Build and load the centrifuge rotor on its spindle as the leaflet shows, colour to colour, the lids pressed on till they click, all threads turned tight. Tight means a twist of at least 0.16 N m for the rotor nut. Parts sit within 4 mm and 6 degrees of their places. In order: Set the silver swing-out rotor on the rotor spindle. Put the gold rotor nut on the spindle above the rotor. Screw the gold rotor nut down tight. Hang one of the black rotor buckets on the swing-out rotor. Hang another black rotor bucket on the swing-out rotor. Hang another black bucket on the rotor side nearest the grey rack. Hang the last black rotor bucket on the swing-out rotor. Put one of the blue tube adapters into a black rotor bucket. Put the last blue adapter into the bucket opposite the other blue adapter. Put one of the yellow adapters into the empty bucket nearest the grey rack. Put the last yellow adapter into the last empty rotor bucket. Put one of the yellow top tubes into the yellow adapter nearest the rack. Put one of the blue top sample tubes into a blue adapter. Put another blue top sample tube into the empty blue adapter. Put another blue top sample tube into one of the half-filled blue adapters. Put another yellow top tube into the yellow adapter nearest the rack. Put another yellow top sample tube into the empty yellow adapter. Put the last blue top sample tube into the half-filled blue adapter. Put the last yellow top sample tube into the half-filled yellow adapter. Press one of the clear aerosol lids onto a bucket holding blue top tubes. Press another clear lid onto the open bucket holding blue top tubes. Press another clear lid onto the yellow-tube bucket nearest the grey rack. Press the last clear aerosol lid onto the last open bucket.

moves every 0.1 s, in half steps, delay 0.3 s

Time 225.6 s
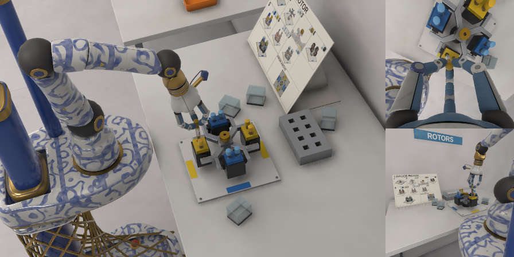C547 R461816547519598508526502404011t500485646i511506646m489506646e376725523

hold
R500502500
R500508500501500499500
R500512500
R500512500i490493494m509495496
R499510501
R499510501
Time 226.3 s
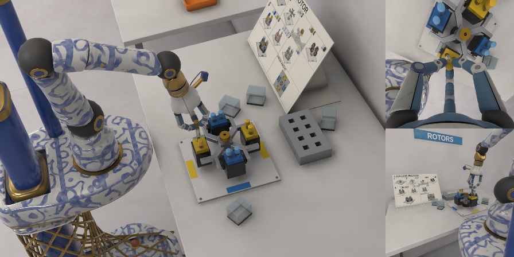C547 R461818547520598508526503404011t500485646i511506646m489506646e376725524

R500512500
R500512500
R500510500
R500510500
R500512500
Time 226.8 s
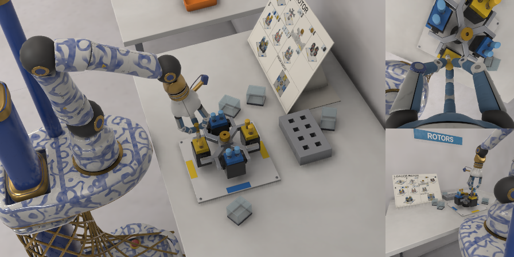C547 R461821547520598508526503404011t500485646i512506646m489506646e377725525

R500512500
R500512500
R500510500
R500510500
R500512500
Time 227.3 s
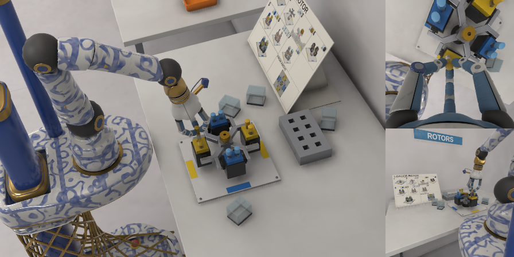C547 R461824547520598508526503403011t500485646i512506646m489506646e379724527

R500512500
R500512500
R500510500
R500510500e509500497
R500512500e509500497
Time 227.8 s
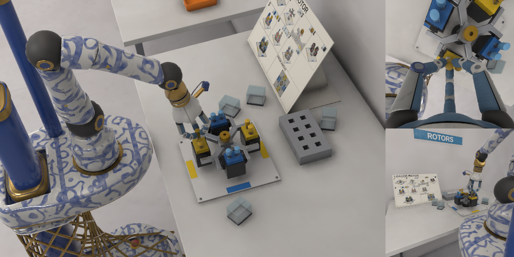C547 R461827547520598508526503403011t500485646i512506646m489506646e380724528

R500512500e510500505
R500510500e508498509
R500510500e507498507
Re506500503
R500502500
